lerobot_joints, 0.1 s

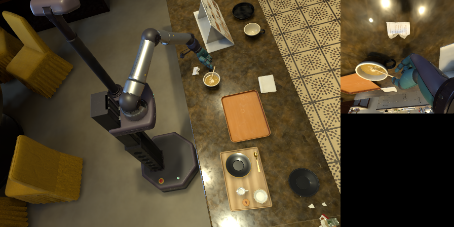R joints -59 72 -15 67 -31 51 -44, 530 308 78, 57 -78 -27, 1 34 -94, 8, tips 15 30 124, 16 63 125, 6 44 74, -10 40 66, -22 39 59. Torso joints 973. Base. Camera 440 -691 1532, -14 44 -89, 97 -13 -21
{"j1.pos": -58.6, "j2.pos": 71.8, "j3.pos": -14.9, "j4.pos": 66.6, "j5.pos": -31.4, "j6.pos": 50.9, "j7.pos": -43.8, "grip.pos": 9, "thumb_x.pos": 14.6, "thumb_y.pos": 30.0, "thumb_z.pos": 123.9, "index_x.pos": 15.5, "index_y.pos": 62.8, "index_z.pos": 125.5, "middle_x.pos": 6.4, "middle_y.pos": 43.9, "middle_z.pos": 74.1, "ring_x.pos": -9.6, "ring_y.pos": 39.9, "ring_z.pos": 65.9, "little_x.pos": -21.5, "little_y.pos": 39.0, "little_z.pos": 59.1, "t1.pos": 972.7, "forward.pos": 0.0, "left.pos": 0.0, "turn_left.pos": 0.0}

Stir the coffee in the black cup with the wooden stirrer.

{"j1.pos": -57.2, "j2.pos": 72.2, "j3.pos": -15.1, "j4.pos": 66.9, "j5.pos": -31.6, "j6.pos": 49.7, "j7.pos": -44.2, "grip.pos": 9, "thumb_x.pos": 14.6, "thumb_y.pos": 29.9, "thumb_z.pos": 123.9, "index_x.pos": 15.4, "index_y.pos": 63.1, "index_z.pos": 125.5, "middle_x.pos": 6.3, "middle_y.pos": 43.8, "middle_z.pos": 74.1, "ring_x.pos": -9.6, "ring_y.pos": 40.0, "ring_z.pos": 65.5, "little_x.pos": -21.4, "little_y.pos": 39.0, "little_z.pos": 59.1, "t1.pos": 972.7, "forward.pos": 0.0, "left.pos": -0.1, "turn_left.pos": 0.0}
